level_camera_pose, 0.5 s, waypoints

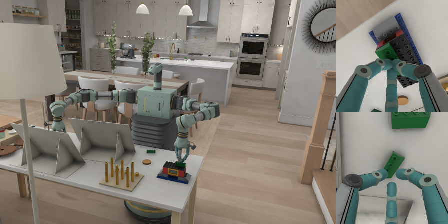R -732 768 1695, 0 100 0, 53 0 84, 18, tips 0 -17 147, 15 8 147, -15 8 147. L 113 719 1382, -1 100 -1, -30 -1 -95, 0, tips 0 8 147, 6 -3 147, -5 -3 147. Base. Camera 833, 1 29 96, 100 -5 0
R317692674500600500553500584018t500500500i500500500m500500500 L528680595499600499470499405000t500500500i500500500m500500500 B500500500

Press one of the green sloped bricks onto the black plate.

R317692673500600500553500585018 L528686596500600500470500405001t500490495i487507492m513508492
